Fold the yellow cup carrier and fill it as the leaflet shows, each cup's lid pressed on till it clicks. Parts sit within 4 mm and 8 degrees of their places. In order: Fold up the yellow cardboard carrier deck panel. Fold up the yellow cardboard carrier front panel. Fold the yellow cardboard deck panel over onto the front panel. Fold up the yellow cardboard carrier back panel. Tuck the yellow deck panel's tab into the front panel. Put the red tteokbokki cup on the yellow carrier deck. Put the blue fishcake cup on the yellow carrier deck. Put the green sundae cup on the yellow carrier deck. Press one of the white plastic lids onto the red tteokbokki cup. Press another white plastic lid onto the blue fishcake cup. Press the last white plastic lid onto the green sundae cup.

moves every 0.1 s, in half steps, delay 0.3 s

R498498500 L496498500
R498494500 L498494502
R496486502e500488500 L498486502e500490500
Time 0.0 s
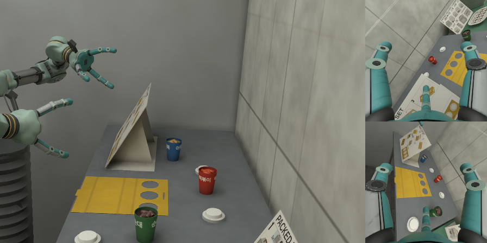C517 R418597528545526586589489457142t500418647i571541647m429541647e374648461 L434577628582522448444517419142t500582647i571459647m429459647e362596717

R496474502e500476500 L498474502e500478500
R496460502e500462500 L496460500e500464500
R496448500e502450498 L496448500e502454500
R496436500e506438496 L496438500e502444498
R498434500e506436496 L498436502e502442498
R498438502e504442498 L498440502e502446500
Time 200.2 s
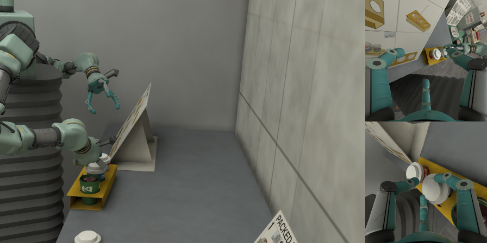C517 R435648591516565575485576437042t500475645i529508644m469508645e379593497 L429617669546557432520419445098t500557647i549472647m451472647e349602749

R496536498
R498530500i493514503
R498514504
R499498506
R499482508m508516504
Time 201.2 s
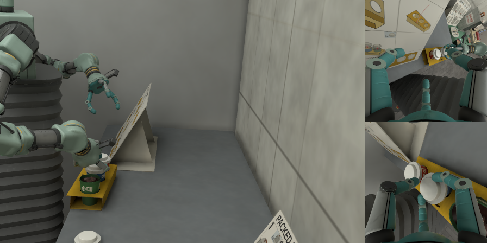C517 R435647591516565574485576437043t500475645i529509645m469509646e380593497 L430617669546557432521419445098t500557647i549472647m451472647e349603749

hold
hold
hold
hold
hold
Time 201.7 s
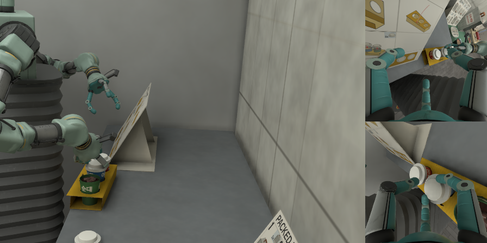C517 R435644592516565574484576437045t500475645i530514646m470515647e380592496 L430617669546557432521419445098t500557647i549472647m451472647e349602749

hold
hold
hold
hold
hold
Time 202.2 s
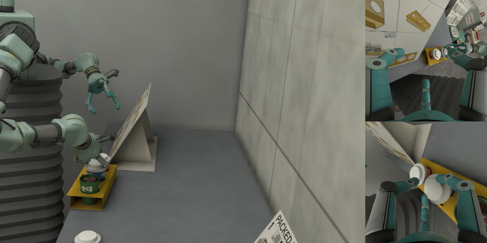C517 R435644592516565574484576437045t500475645i530514646m470515647e380592496 L430617669546557432521419445098t500557647i549472647m451472647e349602749

hold
hold
hold
hold
hold
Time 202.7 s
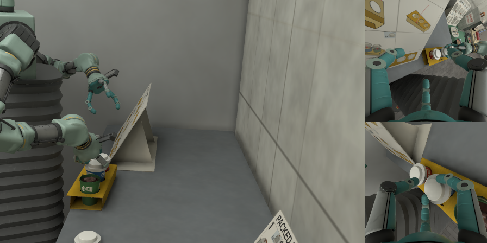C517 R435644592516565574484576437045t500475645i530514646m470515647e380592496 L430617669546557432521419445098t500557647i549472647m451472647e349602749

hold
hold
hold
hold
hold
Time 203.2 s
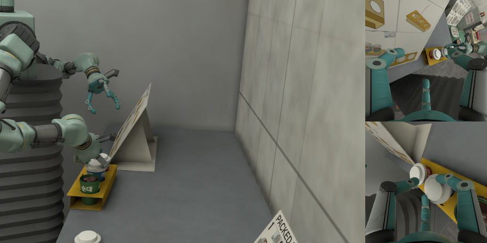C517 R435644592516565574484576437045t500475645i530514646m470515647e380592496 L430617669546557432521419445098t500557647i549472647m451472647e349602749

hold
hold
hold
hold
hold
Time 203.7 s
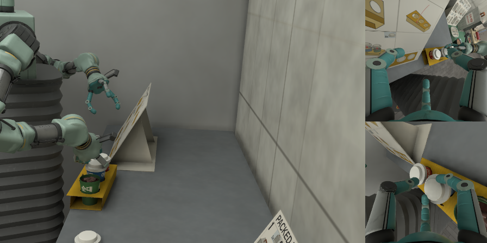C517 R435644592516565574484576437045t500475645i530514646m470515647e380592496 L430617669546557432521419445098t500557647i549472647m451472647e349602749

hold
hold
hold
hold
hold
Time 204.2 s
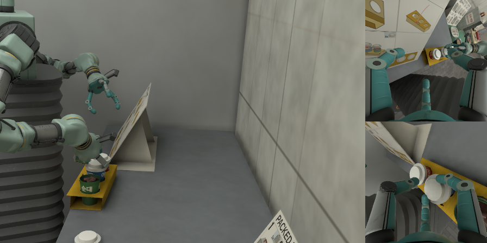C517 R435644592516565574484576437045t500475645i530514646m470515647e380592496 L430617669546557432521419445098t500557647i549472647m451472647e349602749

hold
hold
hold
hold
hold
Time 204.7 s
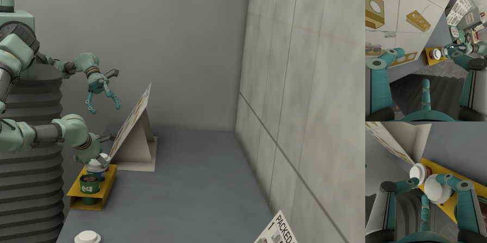C517 R435644592516565574484576437045t500475645i530514646m470515647e380592496 L430617669546557432521419445098t500557647i549472647m451472647e349602749

hold
hold
hold
hold
hold
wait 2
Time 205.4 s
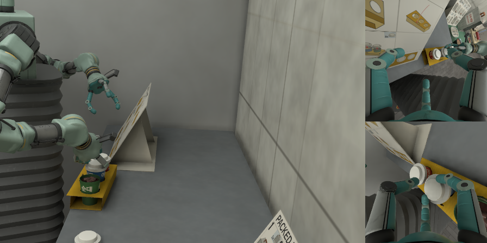C517 R435644592516565574484576437045t500475645i530514646m470515647e380592496 L430617669546557432521419445098t500557647i549472647m451472647e349602749

hold
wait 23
R498484500
R496470500
R496462500i492498498
R496466500
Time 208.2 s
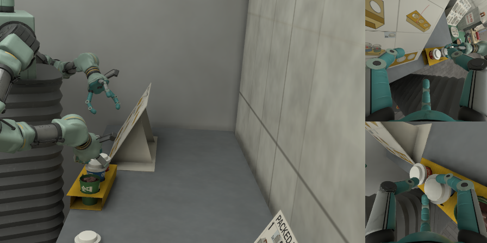C517 R435644592516565574484576437045t500475645i530514646m470515647e380592496 L430617669546557432521419445098t500557647i549472647m451472647e349602749

R496486500502500500500
R498506500
R496520500
R498522500
R498520500
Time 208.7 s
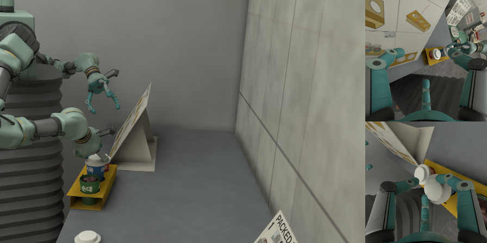C517 R435639592516565575484576437045t500475645i530514646m470515647e380590495 L430617669546557432521419445098t500557647i549472647m451472647e349602749

R498518502
R498518500
R496518500
R496518498
R496520496
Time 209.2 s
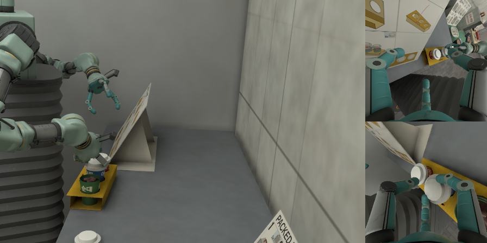C517 R435644592516564575484577438045t500475645i530514646m470515647e379592497 L430617669546557432521419445098t500557647i549472647m451472647e349602749

R496524496
R496528496
R496532496
R496536496
hold
